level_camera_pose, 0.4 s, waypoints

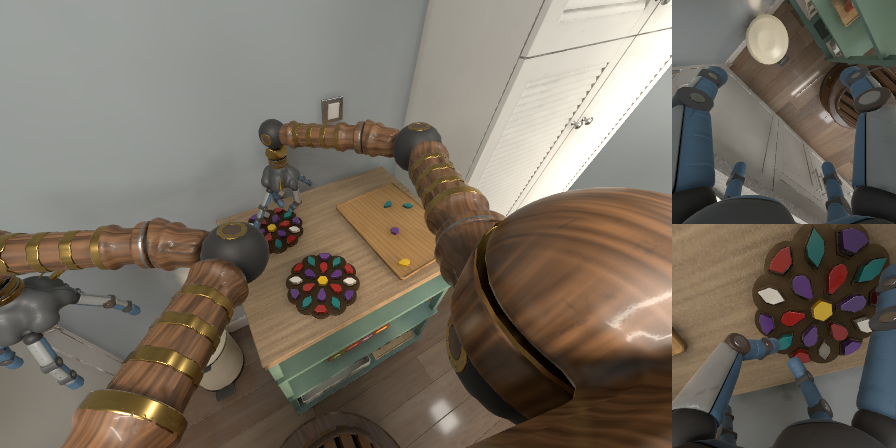R -184 649 715, 0 100 0, -83 0 56, 24, tips 0 -22 179, 144 0 159, 0 22 179, -144 0 159. L -579 594 225, 0 100 0, 85 0 53, 195, tips 0 110 179, 110 0 179, 0 -110 179, -110 0 179. Base. Head -32 46. Camera 713, 0 72 69, 100 0 0
R454662429500600500417500556024t500500500i500500500m500500500r500500500 L355648306500600500585500553195t500500500i500500500m500500500r500500500 B500500500 E500500

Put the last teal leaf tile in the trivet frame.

R454661429500600499417500556025r499500498
